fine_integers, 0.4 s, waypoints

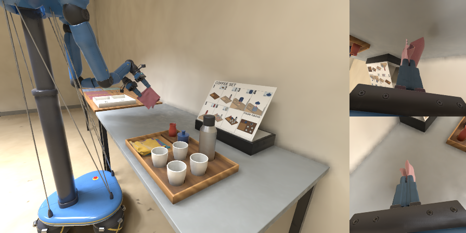R 536 -22 1069, 48 -49 -73, -71 -71 1, 2. L 484 27 993, 51 -52 -68, 71 70 0, 2. Base. Camera -10 -1252 1233, 52 80 -30, 84 -54 2
53611,-2157,106935,24742,-10228,9794,223,48394,2683,99301,9117,21731,-3899,194,0,0,0

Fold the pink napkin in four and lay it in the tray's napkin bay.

53506,-2439,107006,24768,-10240,9821,77,48274,2455,99347,9123,21743,-3848,0,-2290,-5035,-2
